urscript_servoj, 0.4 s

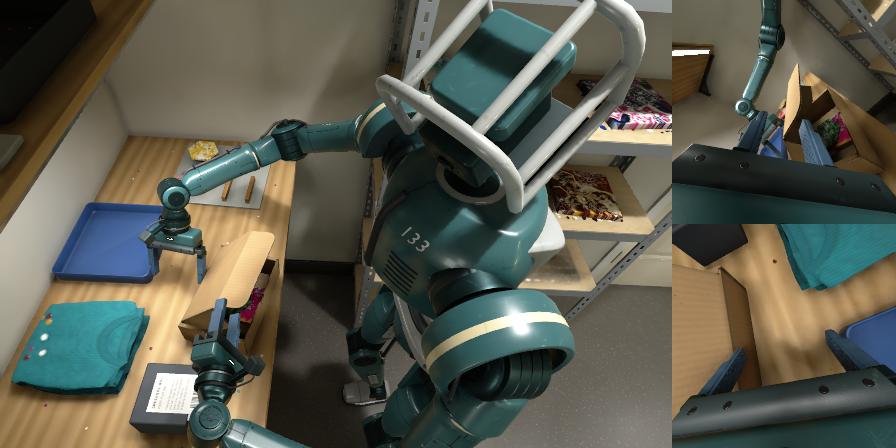R joints 50 40 -58 70 82 -67 131, 553 -221 71, 13 43 -90, 93 -38 -5, 110. L joints 23 19 -30 91 108 -71 35, 417 -20 212, -14 -99 -10, -33 14 -93, 46. Torso joints 499. Base. Camera 318 388 961, -15 -62 -77, -98 17 5
servoj([0.8679, 0.6897, -1.0070, 1.2268, 1.4321, -1.1731, 2.2851]) # right
rq_move(0) # right
servoj([0.4034, 0.3318, -0.5199, 1.5844, 1.8789, -1.2403, 0.6103]) # left
rq_move(148) # left
set_torso([0.499])
set_base([0.000, 0.000, 0.0000])

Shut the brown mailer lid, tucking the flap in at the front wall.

servoj([0.8679, 0.6897, -1.0070, 1.2271, 1.4317, -1.1729, 2.2859]) # right
servoj([0.4409, 0.4507, -0.5674, 1.8283, 1.7088, -1.1028, 1.1374]) # left
rq_move(125) # left
set_base([0.000, 0.000, -0.0001])
